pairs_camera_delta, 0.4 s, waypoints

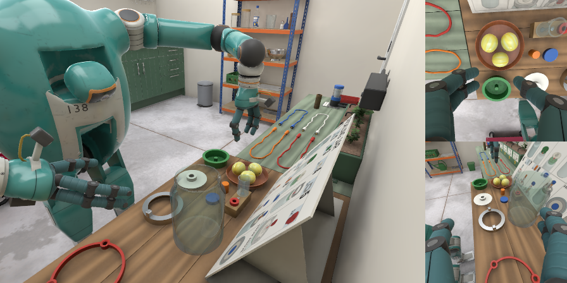R -211 72 446, 64 13 76, 69 35 -64, 126, tips 0 -75 146, 12 74 147, -12 74 147. L 98 -27 718, -2 88 47, -65 34 -68, 52, tips 0 35 145, 12 -34 146, -12 -34 146. Base. Camera 1221, 2 -88 -47

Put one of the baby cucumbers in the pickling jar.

R: position x=-14 y=+52 z=+8 rotation rx=+7.0 ry=+25.7 rz=+0.3 thumb thumb_x=+0 thumb_y=+0 thumb_z=+0 index index_x=+0 index_y=+0 index_z=+0 middle middle_x=+0 middle_y=+0 middle_z=+0 | L: position x=-8 y=+38 z=+10 rotation rx=+0.0 ry=+1.0 rz=+0.5 grip=+8 thumb thumb_x=+0 thumb_y=+4 thumb_z=+1 index index_x=+0 index_y=-4 index_z=+0 middle middle_x=+0 middle_y=-4 middle_z=+0 | base forward=+0 left=+0 turn_left=+0.0
